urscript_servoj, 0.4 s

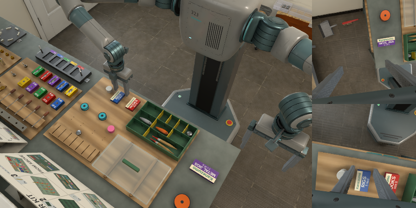R joints 102 53 -120 135 -100 70 80, 424 -256 30, -1 0 -100, -4 100 0, 56. L joints 104 69 -83 113 -77 106 -134, 494 421 259, 0 0 -100, 0 -100 0, 128. Torso joints 653. Base. Camera 975 352 1053, -46 -34 -82, -57 82 -1
servoj([1.7755, 0.9226, -2.1012, 2.3624, -1.7453, 1.2289, 1.3968]) # right
rq_move(144) # right
servoj([1.8215, 1.2125, -1.4516, 1.9764, -1.3441, 1.8575, -2.3396]) # left
rq_move(0) # left
set_torso([0.653])
set_base([0.000, 0.000, 0.0000])

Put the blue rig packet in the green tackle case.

servoj([1.7754, 0.9234, -2.1013, 2.3633, -1.7449, 1.2298, 1.3966]) # right
rq_move(183) # right
set_base([0.000, 0.000, 0.0005])
